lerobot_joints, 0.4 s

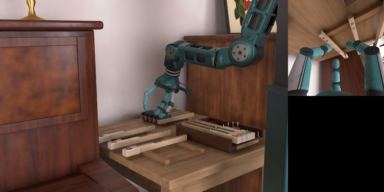R joints -45 14 84 -14 -76 -101, 370 346 97, -17 45 -88, -86 36 35, 44, tips 0 -20 152, 31 18 153, -31 18 153. Torso joints 811. Base. Camera -845 481 371, 98 -7 -17, -8 -100 -2
{"j1.pos": -45.1, "j2.pos": 13.7, "j3.pos": 84.4, "j4.pos": -13.6, "j5.pos": -75.6, "j6.pos": -100.9, "grip.pos": 30, "thumb_x.pos": 0.0, "thumb_y.pos": -20.1, "thumb_z.pos": 152.3, "index_x.pos": 30.7, "index_y.pos": 17.7, "index_z.pos": 152.6, "middle_x.pos": -30.8, "middle_y.pos": 17.8, "middle_z.pos": 152.9, "t1.pos": 811.0, "forward.pos": 0.0, "left.pos": 0.0, "turn_left.pos": 0.0}

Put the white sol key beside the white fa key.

{"j1.pos": -53.9, "j2.pos": 21.3, "j3.pos": 70.8, "j4.pos": -19.1, "j5.pos": -59.0, "j6.pos": -136.7, "grip.pos": 30, "thumb_x.pos": 0.0, "thumb_y.pos": -19.8, "thumb_z.pos": 152.1, "index_x.pos": 31.3, "index_y.pos": 18.3, "index_z.pos": 152.4, "middle_x.pos": -31.4, "middle_y.pos": 18.3, "middle_z.pos": 152.7, "t1.pos": 811.0, "forward.pos": 0.2, "left.pos": 0.0, "turn_left.pos": 0.0}
